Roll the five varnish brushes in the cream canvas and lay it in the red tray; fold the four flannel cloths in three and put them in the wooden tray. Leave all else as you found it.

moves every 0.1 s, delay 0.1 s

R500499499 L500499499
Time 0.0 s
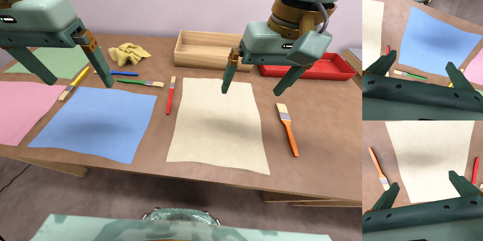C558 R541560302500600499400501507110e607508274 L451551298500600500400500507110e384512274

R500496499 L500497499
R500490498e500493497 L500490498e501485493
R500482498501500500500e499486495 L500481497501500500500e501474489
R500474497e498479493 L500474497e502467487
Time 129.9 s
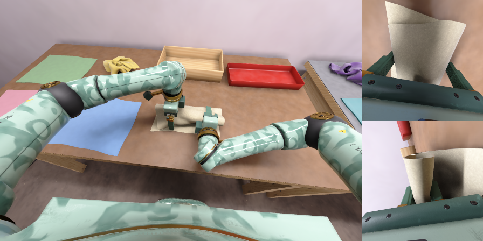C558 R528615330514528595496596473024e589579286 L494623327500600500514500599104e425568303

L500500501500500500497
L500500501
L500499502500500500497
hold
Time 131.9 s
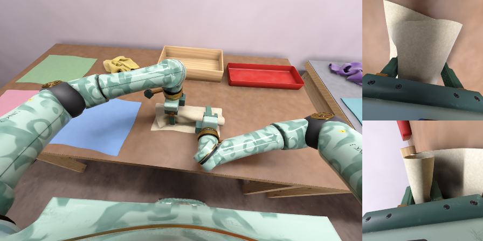C558 R528615330514528595496596473024e589579286 L494622329500600500514500599074e426568303

L500500499500500500497
hold
L500499500500500500497
hold
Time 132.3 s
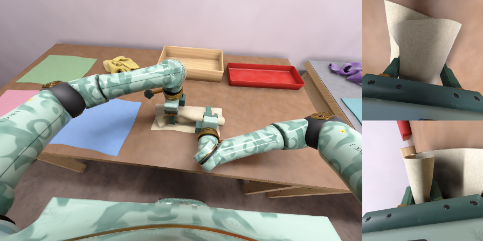C558 R528615330514528595496596473024e589579286 L494623329500600500514500599071e426568303

L500499500501500500497
hold
L500500499500500500497
hold
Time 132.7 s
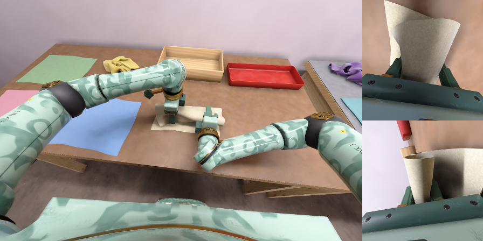C558 R528615330514528595496596473024e589579286 L494622329500600500514500599065e426568303

hold
hold
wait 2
R500498500500500500516
R500497500500500500530
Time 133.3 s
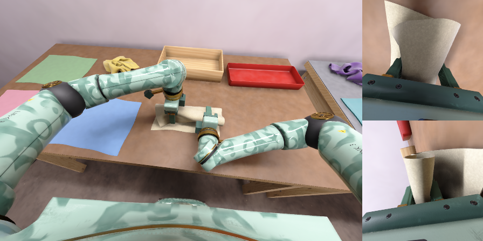C558 R528615330514528595496596473027e589578286 L494623329500600500514500599064e426568303

R500497496 L500499500500500500497
R499497492499500500514
R499496491493500501500 L500499500500500500497
R499495493487500502514e506492501
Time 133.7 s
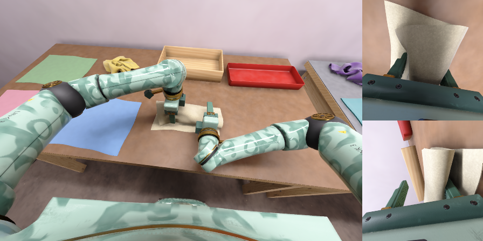C558 R528614328513529595496596471068e590579285 L494622329500600500514500599061e426568303

R500494496483500502500e506487504
R500497496482500502514e506487504
R500496498482500503500e506487504
R500499499482500503514e505486504 L500499499501500499497
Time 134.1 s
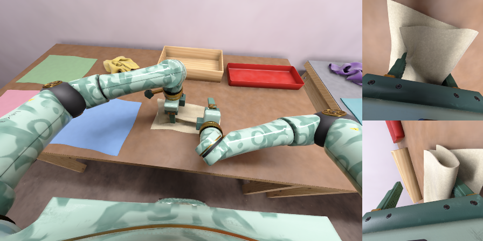C558 R528612327512548587494588452096e592575286 L494623329500600500514500599060e426568303

R500498500483500503500 L500499499
R500501500483500502500 L500500500500500500497
R500503499482500502500 L500500500
R500506497482500502500 L500499500500500500497
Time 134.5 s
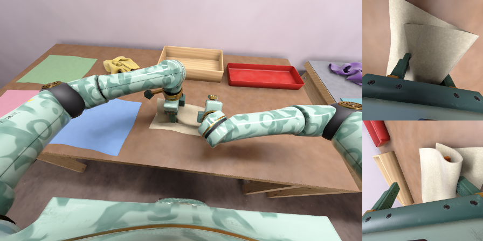C558 R528612326510571569490570429110e595569288 L495623329500600500514500599054e426569303

R499507496482500503500
R499507495482500503500 L500499499500500500497
R500508495483500503500
R500508496483500502500 L500500499500500500497
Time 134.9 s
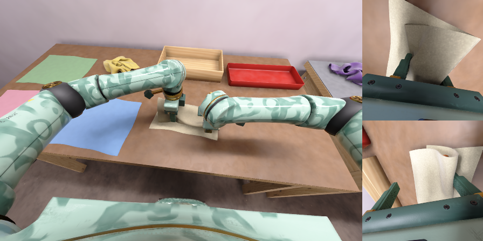C558 R527615325507586551488552415110e596567289 L494623329500600500514500599048e426568303

R499509496482500502500
R499509495482500502500 L499499500500500500497
R500509495483501503500
R500509496483500503500 L500500500500500500497
